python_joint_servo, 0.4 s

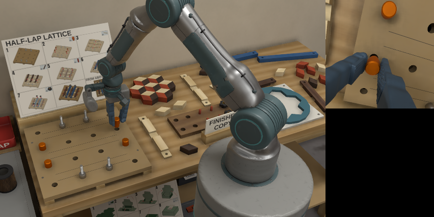R joints -28 46 101 2 33 26, 525 273 81, 0 2 -100, -1 100 2, 24. Torso joints 298. Base. Camera -657 631 1077, 72 -34 -60, -41 -91 2
arm.servo_j([-0.494, 0.794, 1.755, 0.039, 0.582, 0.453])
arm.gripper.move(0.024)
torso.move(0.298)
base.move(0.000, 0.000, 0.000)

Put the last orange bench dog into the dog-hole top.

arm.servo_j([-0.493, 0.807, 1.751, 0.048, 0.570, 0.439])
arm.gripper.move(0.019)
